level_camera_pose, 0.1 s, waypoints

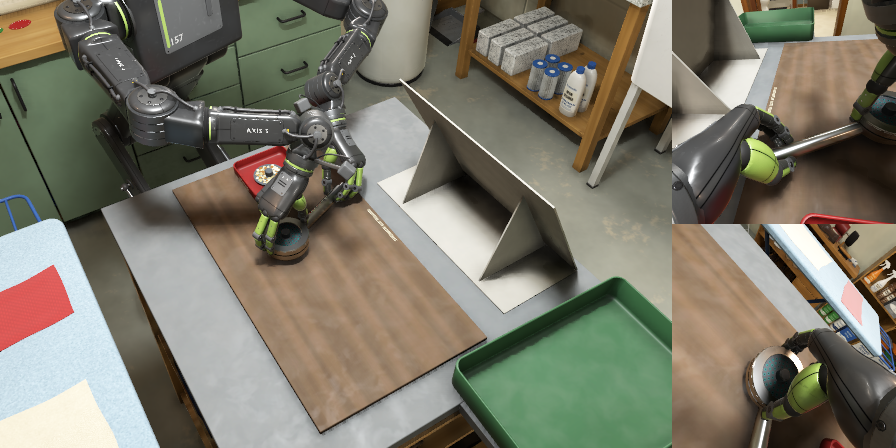R -104 952 854, 0 100 0, -70 0 -72, 84, tips 15 -3 125, 24 96 126, 6 97 125, -10 43 56, -22 41 51. L -9 974 993, -29 86 -41, -82 0 57, 17, tips 15 -32 124, 24 -63 125, 7 -64 125, -10 -43 56, -22 -42 51. Base. Camera 1001, 0 73 68, 100 0 0
R474738464500600500430500428084t500500500i500500500m500500500r500500500l500500500 L498743498471586459418500557017t500500500i500500500m500500500r500500500l500500500 B500500500

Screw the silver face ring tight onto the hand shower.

R474738464499600500409499459070t503544497i498477501m500478498 L498744498471586459418500558002t502471488i497517493m499514494
